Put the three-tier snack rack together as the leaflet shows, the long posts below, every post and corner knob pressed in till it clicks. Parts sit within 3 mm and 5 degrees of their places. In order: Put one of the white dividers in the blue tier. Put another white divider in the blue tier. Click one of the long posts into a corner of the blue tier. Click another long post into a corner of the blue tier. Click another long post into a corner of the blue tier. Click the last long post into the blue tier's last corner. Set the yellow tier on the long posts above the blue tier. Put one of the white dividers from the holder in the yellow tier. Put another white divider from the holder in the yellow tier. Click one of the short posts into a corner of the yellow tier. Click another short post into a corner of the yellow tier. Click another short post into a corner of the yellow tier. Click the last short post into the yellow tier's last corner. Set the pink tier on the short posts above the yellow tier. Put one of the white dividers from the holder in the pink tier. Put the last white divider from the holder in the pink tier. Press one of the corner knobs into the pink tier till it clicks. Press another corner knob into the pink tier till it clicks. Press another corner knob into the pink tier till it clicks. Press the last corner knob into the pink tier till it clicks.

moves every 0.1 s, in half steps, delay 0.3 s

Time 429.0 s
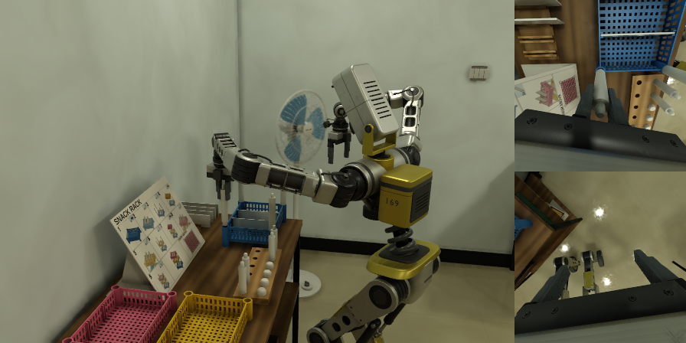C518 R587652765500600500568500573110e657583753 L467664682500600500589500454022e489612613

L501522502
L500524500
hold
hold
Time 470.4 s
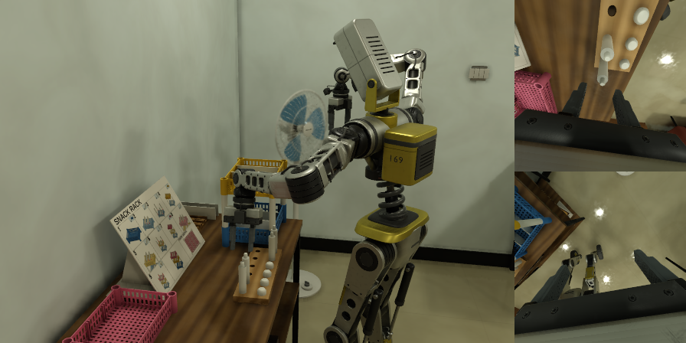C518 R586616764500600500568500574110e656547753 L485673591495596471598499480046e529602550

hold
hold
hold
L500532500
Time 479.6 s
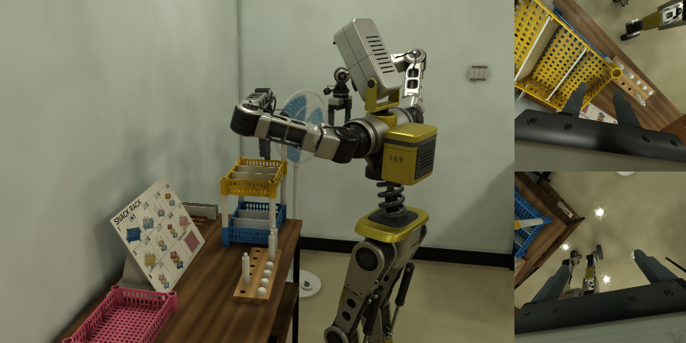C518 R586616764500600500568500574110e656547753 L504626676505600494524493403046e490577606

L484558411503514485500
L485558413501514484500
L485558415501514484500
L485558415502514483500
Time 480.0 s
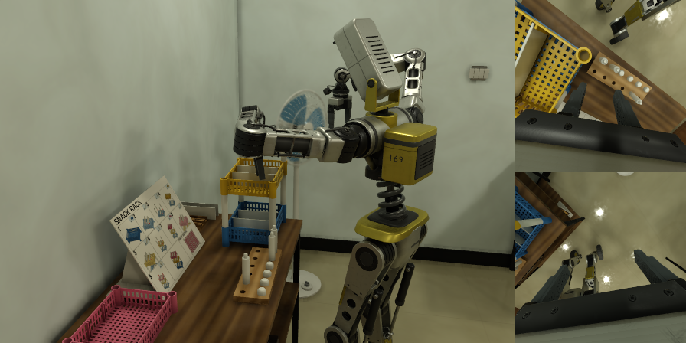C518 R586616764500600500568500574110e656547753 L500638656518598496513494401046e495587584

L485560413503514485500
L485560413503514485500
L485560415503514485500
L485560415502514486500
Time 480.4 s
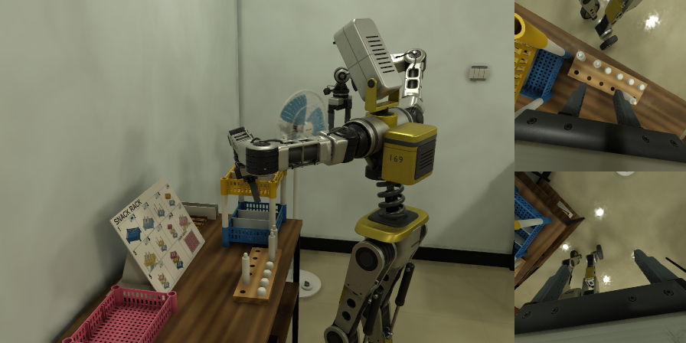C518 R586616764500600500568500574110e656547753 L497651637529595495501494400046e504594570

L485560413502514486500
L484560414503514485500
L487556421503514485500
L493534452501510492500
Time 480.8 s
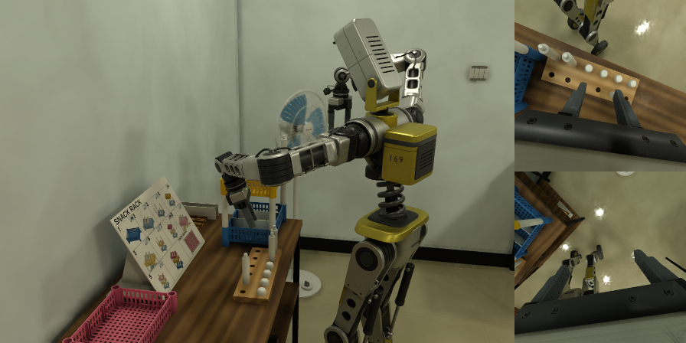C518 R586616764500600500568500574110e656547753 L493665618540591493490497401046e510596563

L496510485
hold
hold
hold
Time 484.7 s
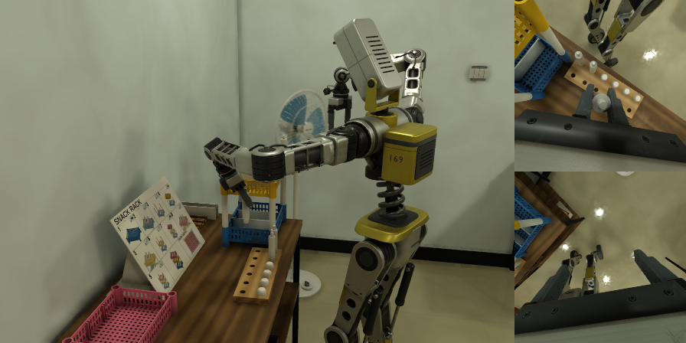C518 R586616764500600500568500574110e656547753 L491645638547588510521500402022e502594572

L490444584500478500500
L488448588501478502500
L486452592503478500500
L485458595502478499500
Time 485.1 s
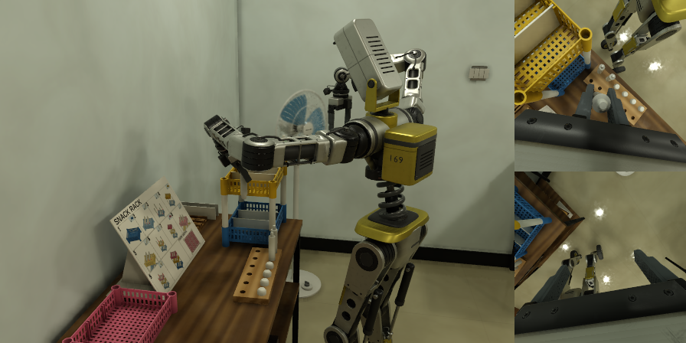C518 R586616764500600500568500574110e656547753 L489630656545588517537499407022e495588584

L485464595500478500500e483470572
L488472598501478502500
L487478601501476502500
L487486601500476500500
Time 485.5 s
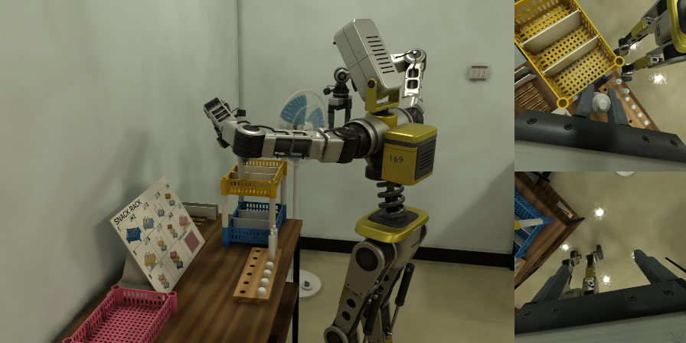C518 R586616764500600500568500574110e656547753 L486620677542588525552499415022e490582599

L489490603500478500500
L492496603501478502500
L493502602501478502500
L494508603501478502500
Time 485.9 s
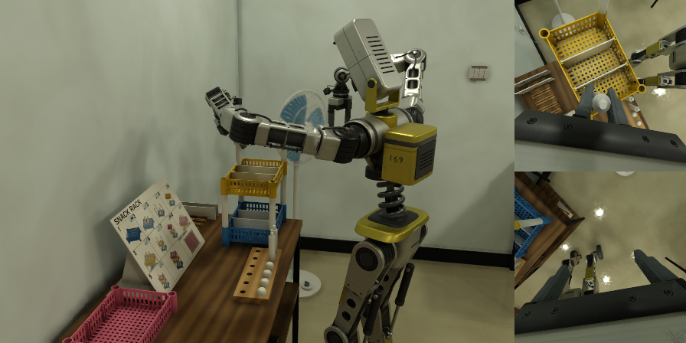C518 R586616764500600500568500574110e656547753 L484616699537588531566499425022e489578618

L494512603501478502500
L496518602501478502500
L500522601501478502500
L502526600501476502500
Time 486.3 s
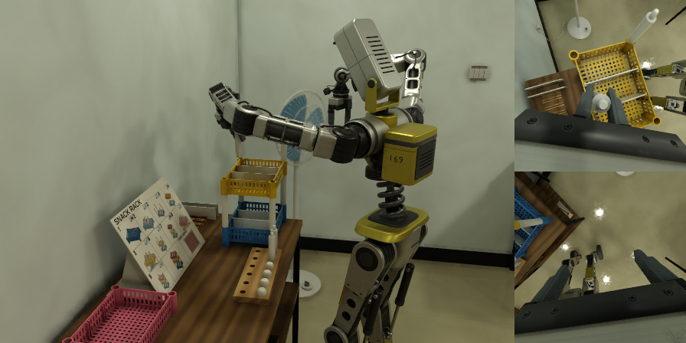C518 R586616764500600500568500574110e656547753 L483616722531588537578499437022e492578638

L503530592498478501500
L502520554498488501500
L501508517501496502500
hold
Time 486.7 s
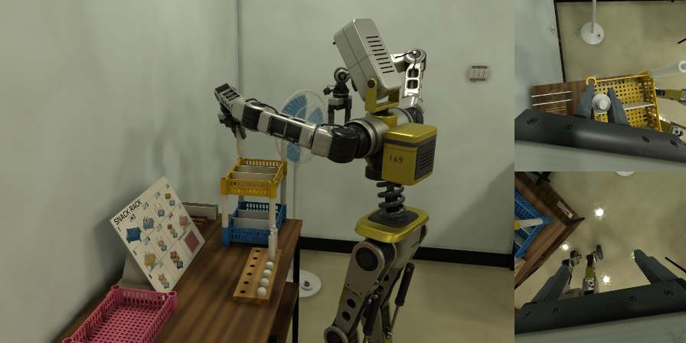C518 R586616764500600500568500574110e656547753 L483620744524588542587499451022e501581659

hold
hold
hold
L500502500
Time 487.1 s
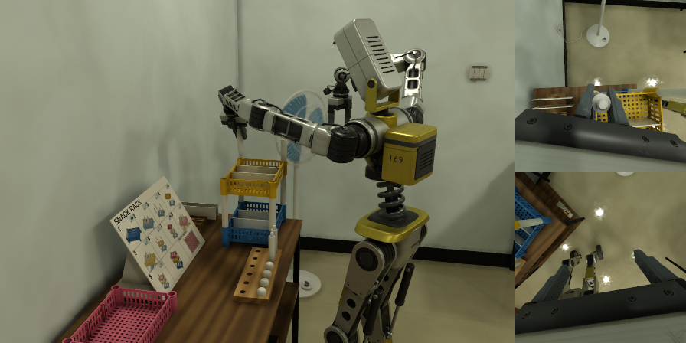C518 R586616764500600500568500574110e656547753 L483622749522588543589500455022e503581661

hold
hold
hold
L502508499
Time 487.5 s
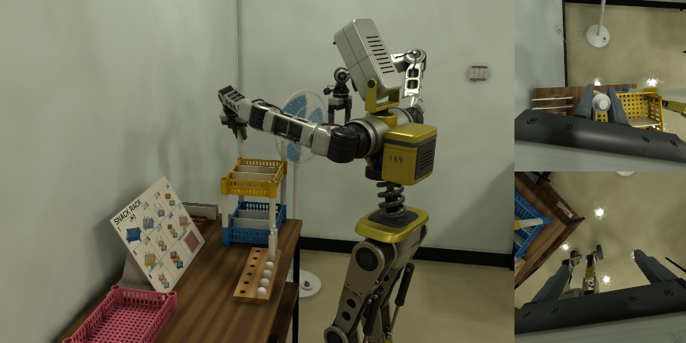C518 R586616764500600500568500574110e656547753 L483622749522588543589500454022e503582661

L502516499
L499522498
L499524498
L500526500
L500524500
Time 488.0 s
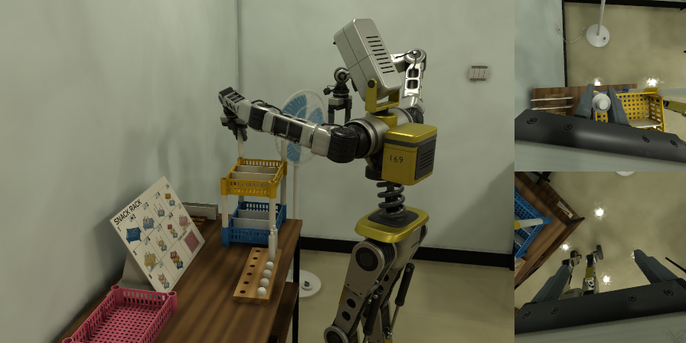C518 R586616764500600500568500574110e656547753 L483625749522588543589500454022e502583660

L500524500
L500522500
L500522500
hold
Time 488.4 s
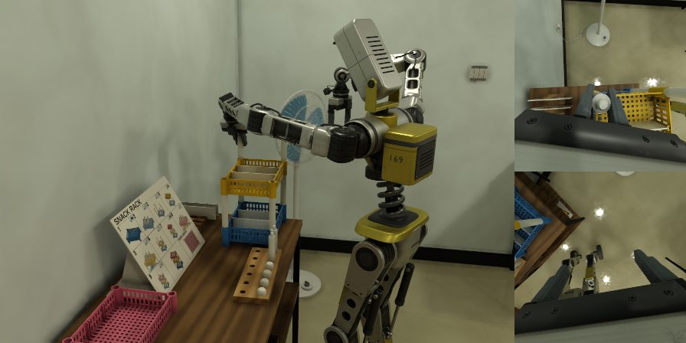C518 R586616764500600500568500574110e656547753 L483630749522588543589500454022e501585660

hold
L500510500
L500500500497500500524
L500498500
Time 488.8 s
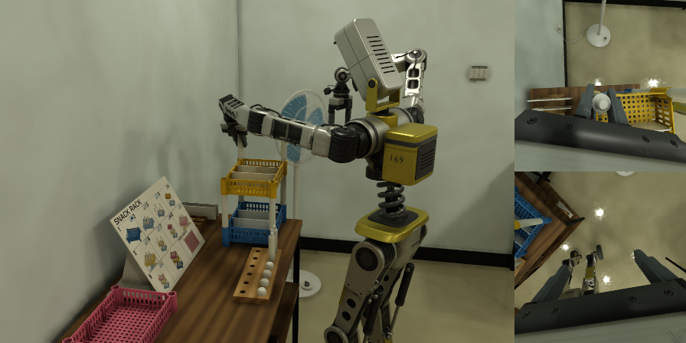C518 R586616764500600500568500574110e656547753 L483630749522588543589501455022e501585660

L500498500500500500500
hold
L500490500
L500452500
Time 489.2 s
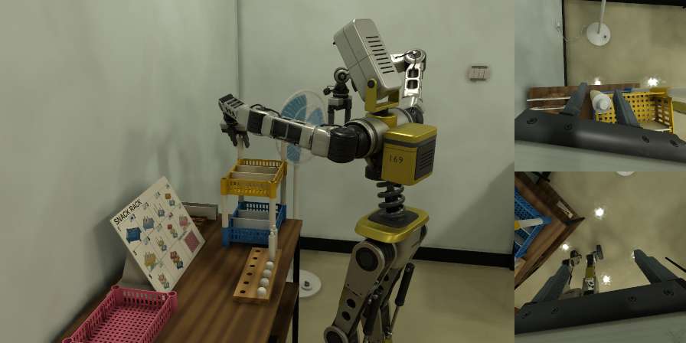C518 R586616764500600500568500574110e656547753 L483630749522588542589500455046e501585660

L500414497
L498406471497504502500e505446486
L493422442495510504500e487446457
L497450418494510505500e467458419
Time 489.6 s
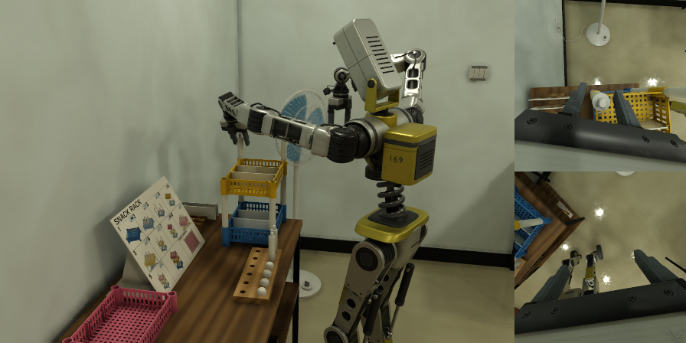C518 R586616764500600500568500574110e656547753 L483623749522588543589500455046e503581661

L511476403494510505500
L520494396494512505500
L524504395494512505500
L527512395492510503500
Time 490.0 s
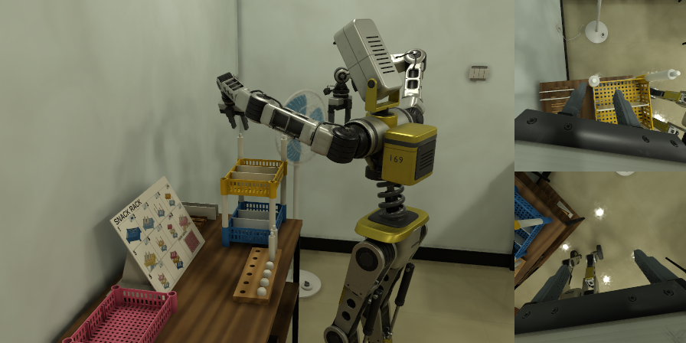C518 R586616764500600500568500574110e656547753 L483608735521590538586501449046e496571645

L530518395492510503500
L533522396494512502500
L534526397494512505500
L534532400494510505500e504516411
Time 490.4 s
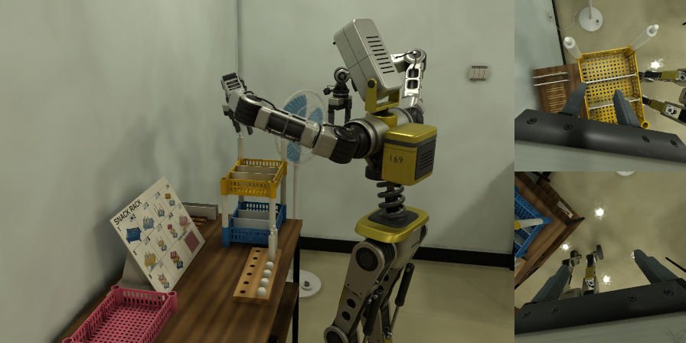C518 R586616764500600500568500574110e656547753 L488610712520592533582502442046e491570621

L533540403492510503500e509518417
L533548409492512503500
L532556411492512503500
L530566418492510503500
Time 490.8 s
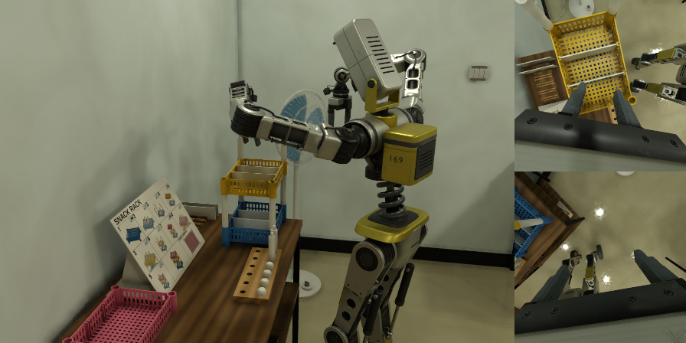C518 R586616764500600500568500574110e656547753 L496616689519594527577503436046e491574601

L527574423494510505500
L524580430494512505500
L522584434494512505500
L520588441494510505500
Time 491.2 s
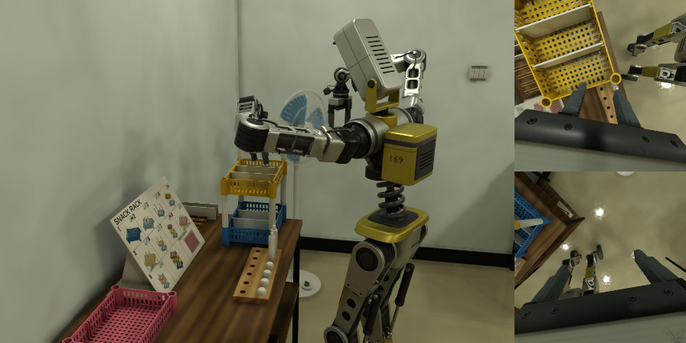C518 R586616764500600500568500574110e656547753 L503629670518596521571502430046e495583585

L518590445494510505500
L516592449494510505500
L513594452494510505500
L511596456494510505500
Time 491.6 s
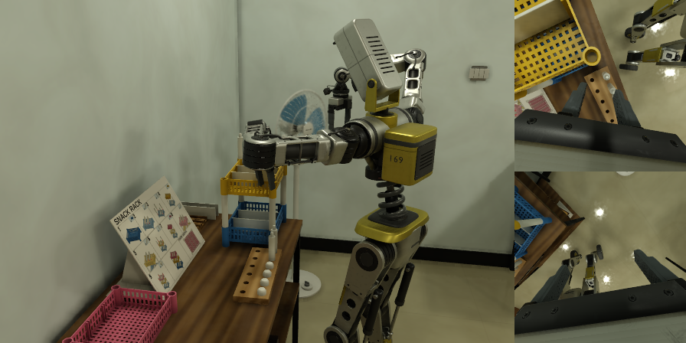C518 R586616764500600500568500574110e656547753 L507648656515598516565502424046e500591575

L511594459494510505500
L508560474
L503520490498502501500
hold
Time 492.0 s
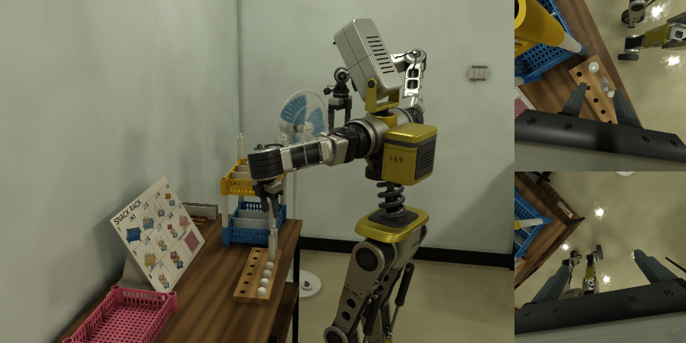C518 R586616764500600500568500574110e656547753 L510669646513599510558501419046e503596571

hold
hold
hold
hold
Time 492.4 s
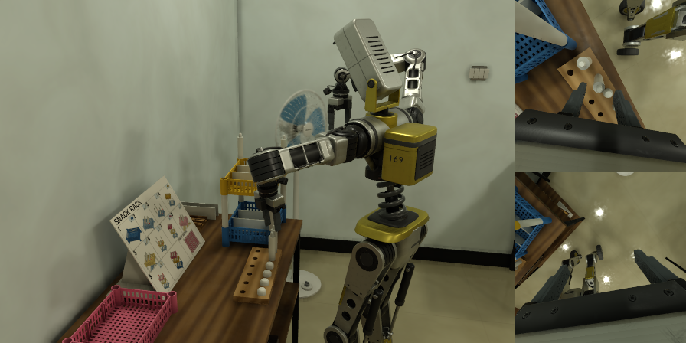C518 R586616764500600500568500574110e656547753 L511674644512599508557500418046e503596571

L498498501
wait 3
L500534497
L500566497
L502578499
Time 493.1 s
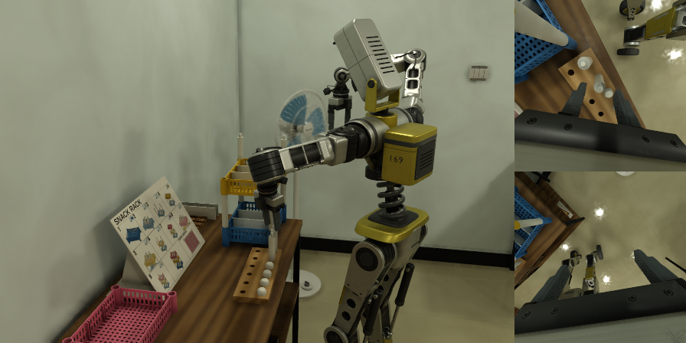C518 R586616764500600500568500574110e656547753 L511674644512599508557500418046e503596571

L500572500
L500548500
L500522500
hold
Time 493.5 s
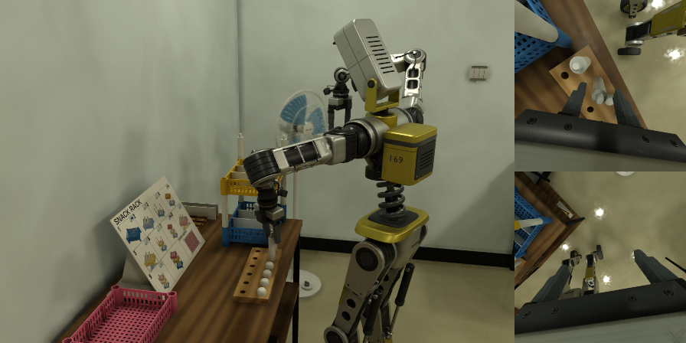C518 R586616764500600500568500574110e656547753 L511690644512599508557500418046e499599577

hold
L500500500500502500460
L500500500500502500460
L500500500500500500474
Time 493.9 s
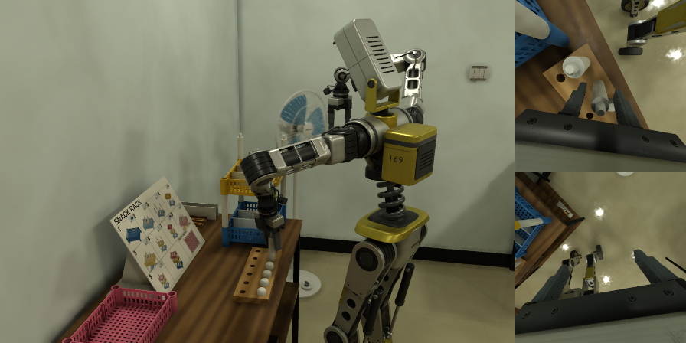C518 R586616764500600500568500574110e656547753 L511693644512599508557500418046e498600578

hold
L500494500
L500472500
L500446500
L496422501500496500500
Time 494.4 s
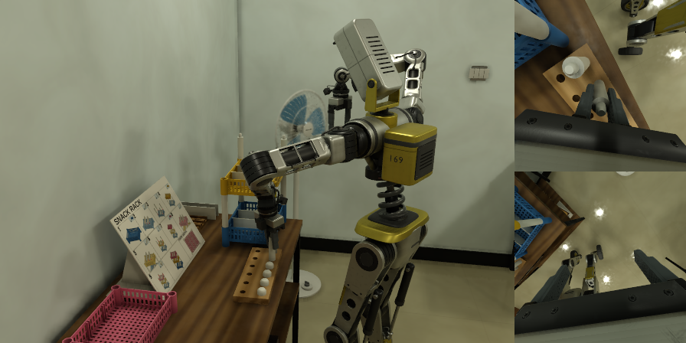C518 R586616764500600500568500574110e656547753 L511693644512599508556500417022e498600578

L492406503499492498500
L492400503499492498500
L492398506500492500500
L492398509500492500500
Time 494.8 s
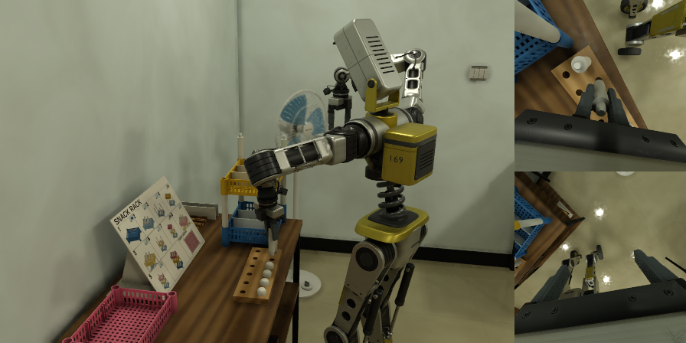C518 R586616764500600500568500574110e656547753 L510679644512599509558500419022e502597571

L494400512499492498500
L496400518499492498500
L497402525500492500500
L502408539500490500500
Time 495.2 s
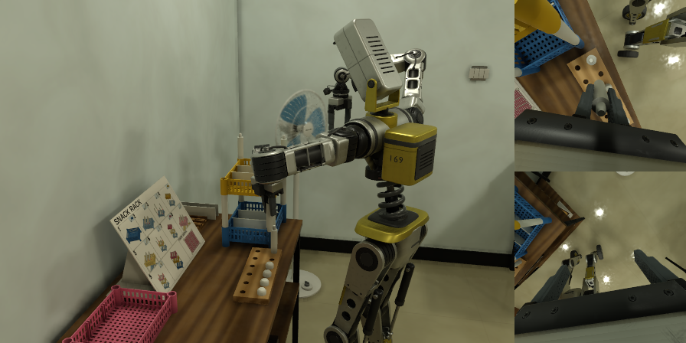C518 R586616764500600500568500574110e656547753 L508656645511599510563500423022e505594568

L508414552499490498500e462462555
L512420564500492500500e462448568
L514432573500492500500e463450577
L515458585500492500500e465460588
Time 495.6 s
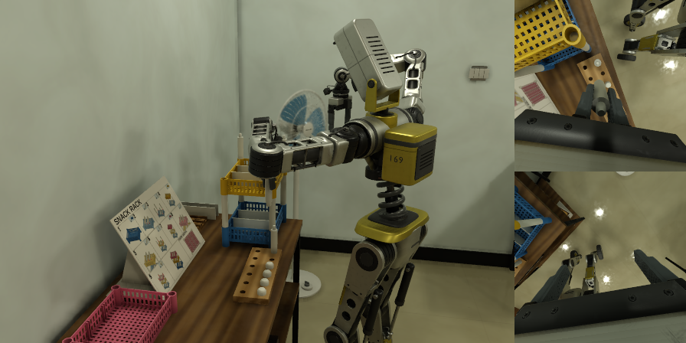C518 R586616764500600500568500574110e656547753 L508635652511599510569500427022e499588576

L515482587500492500500e472466591
L509494557e485480552
L502498519
hold
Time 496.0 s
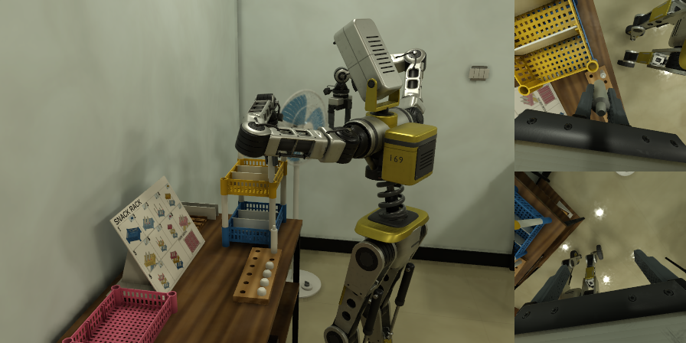C518 R586616764500600500568500574110e656547753 L512623669510599510573500431022e492579596

hold
L500502500
hold
hold
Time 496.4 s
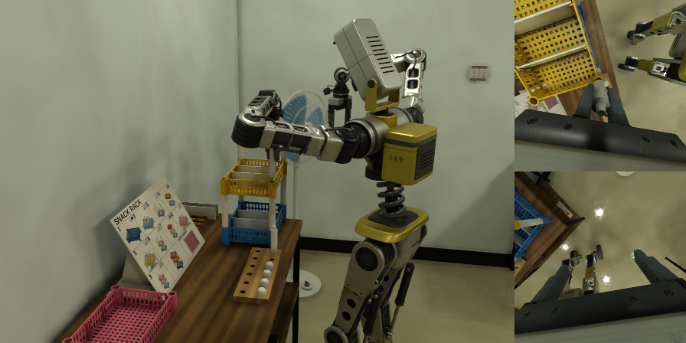C518 R586616764500600500568500574110e656547753 L512622673510599511574500432022e491578598

hold
L500502500
hold
hold
hold
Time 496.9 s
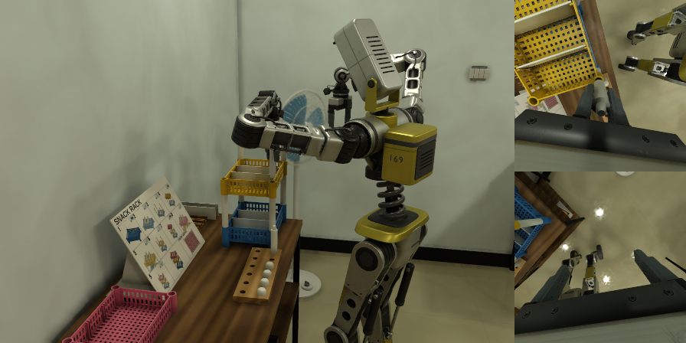C518 R586616764500600500568500574110e656547753 L512623673510599511574500432022e491578598

L500506500502498499500
L499514498
L499522498
L500524500
L500524500
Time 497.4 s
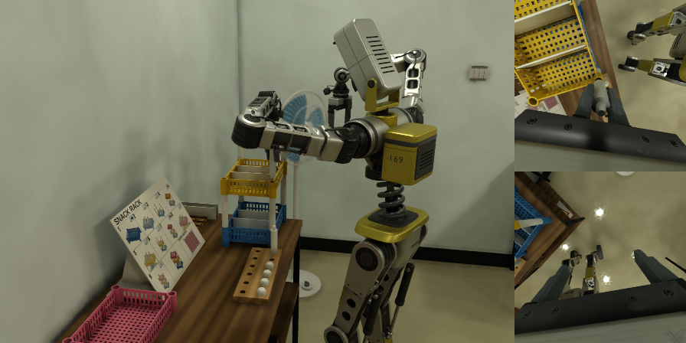C518 R586616764500600500568500574110e656547753 L512624673510599511574500433022e491579597

L500524500
L500524500
L500522500
L500520500
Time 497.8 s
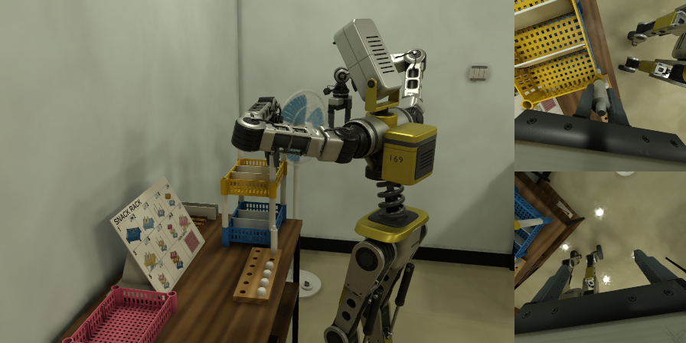C518 R586616764500600500568500574110e656547753 L512629673510599511574500433022e491581597

hold
hold
hold
L500510500
